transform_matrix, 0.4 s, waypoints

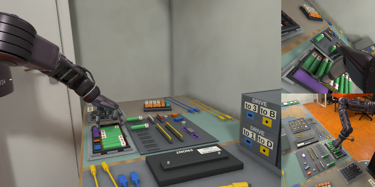R 487 -104 32, 0 0 -100, 99 11 0, 49, tips 12 -2 105, 12 81 106, 5 38 52, -8 35 47, -18 35 43. Base. Camera 512 -794 290, 12 97 -22, 99 -14 -5
matrix: -0.112 0.994 0.004 0.487 0.994 0.112 0.001 -0.104 0.000 0.004 -1.000 0.032; gripper: 0.049; thumb: 0.012 -0.002 0.105; index: 0.012 0.081 0.106; middle: 0.005 0.038 0.052; ring: -0.008 0.035 0.047; little: -0.018 0.035 0.043
base: 0.000 0.000 0.000

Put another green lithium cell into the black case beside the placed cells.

matrix: -0.112 0.994 0.003 0.565 0.994 0.112 0.001 -0.105 0.000 0.003 -1.000 0.047; gripper: 0.050; thumb: 0.012 -0.003 0.105; index: 0.013 0.081 0.106; middle: 0.005 0.037 0.059; ring: -0.008 0.034 0.054; little: -0.018 0.033 0.046
